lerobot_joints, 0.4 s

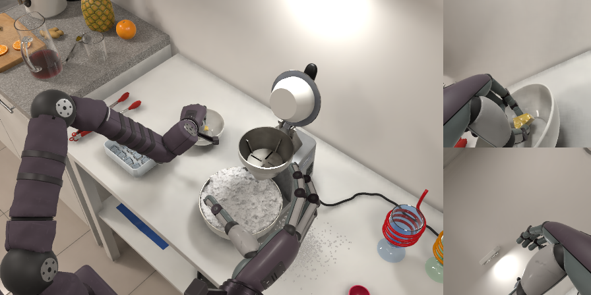R joints -9 -57 10 132 26 12 41, 337 -180 606, 59 81 0, 77 -57 29, 114, tips 15 -24 137, 21 109 141, 4 109 141, -13 110 136, -28 111 118. L joints 29 45 19 105 -146 52 133, 742 359 40, 35 23 -91, -76 -49 -42, 4, tips 15 -28 139, 15 -57 140, 7 -37 66, -9 -36 58, -23 -36 52. Torso joints 522. Camera 6 -438 1175, 47 46 -75, 68 -73 -1
{"right_j1.pos": -9.0, "right_j2.pos": -57.3, "right_j3.pos": 10.4, "right_j4.pos": 131.6, "right_j5.pos": 25.8, "right_j6.pos": 11.7, "right_j7.pos": 41.2, "right_grip.pos": 100, "right_thumb_x.pos": 15.1, "right_thumb_y.pos": -24.4, "right_thumb_z.pos": 137.4, "right_index_x.pos": 21.1, "right_index_y.pos": 109.2, "right_index_z.pos": 140.6, "right_middle_x.pos": 3.9, "right_middle_y.pos": 109.5, "right_middle_z.pos": 140.5, "right_ring_x.pos": -12.6, "right_ring_y.pos": 110.0, "right_ring_z.pos": 135.9, "right_little_x.pos": -28.1, "right_little_y.pos": 111.1, "right_little_z.pos": 118.2, "left_j1.pos": 29.3, "left_j2.pos": 44.9, "left_j3.pos": 18.6, "left_j4.pos": 105.4, "left_j5.pos": -146.2, "left_j6.pos": 52.3, "left_j7.pos": 133.3, "left_grip.pos": 4, "left_thumb_x.pos": 15.4, "left_thumb_y.pos": -27.8, "left_thumb_z.pos": 139.2, "left_index_x.pos": 15.1, "left_index_y.pos": -57.1, "left_index_z.pos": 140.2, "left_middle_x.pos": 6.6, "left_middle_y.pos": -37.3, "left_middle_z.pos": 66.0, "left_ring_x.pos": -8.8, "left_ring_y.pos": -36.2, "left_ring_z.pos": 57.6, "left_little_x.pos": -22.6, "left_little_y.pos": -35.7, "left_little_z.pos": 52.0, "t1.pos": 521.7}

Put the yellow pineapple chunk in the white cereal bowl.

{"right_j1.pos": -9.0, "right_j2.pos": -57.3, "right_j3.pos": 10.4, "right_j4.pos": 131.6, "right_j5.pos": 25.8, "right_j6.pos": 11.7, "right_j7.pos": 41.1, "right_grip.pos": 100, "right_thumb_x.pos": 15.1, "right_thumb_y.pos": -24.4, "right_thumb_z.pos": 137.4, "right_index_x.pos": 21.1, "right_index_y.pos": 109.2, "right_index_z.pos": 140.6, "right_middle_x.pos": 3.9, "right_middle_y.pos": 105.5, "right_middle_z.pos": 140.6, "right_ring_x.pos": -12.6, "right_ring_y.pos": 109.0, "right_ring_z.pos": 135.9, "right_little_x.pos": -28.1, "right_little_y.pos": 111.1, "right_little_z.pos": 118.2, "left_j1.pos": 29.5, "left_j2.pos": 45.4, "left_j3.pos": 18.5, "left_j4.pos": 105.0, "left_j5.pos": -146.8, "left_j6.pos": 52.3, "left_j7.pos": 133.7, "left_grip.pos": 0, "left_thumb_x.pos": 16.3, "left_thumb_y.pos": -39.7, "left_thumb_z.pos": 136.3, "left_index_x.pos": 16.6, "left_index_y.pos": -45.5, "left_index_z.pos": 135.6, "left_middle_x.pos": 6.6, "left_middle_y.pos": -37.4, "left_middle_z.pos": 66.0, "left_ring_x.pos": -8.8, "left_ring_y.pos": -36.2, "left_ring_z.pos": 57.5, "left_little_x.pos": -22.6, "left_little_y.pos": -35.8, "left_little_z.pos": 52.0, "t1.pos": 521.8}
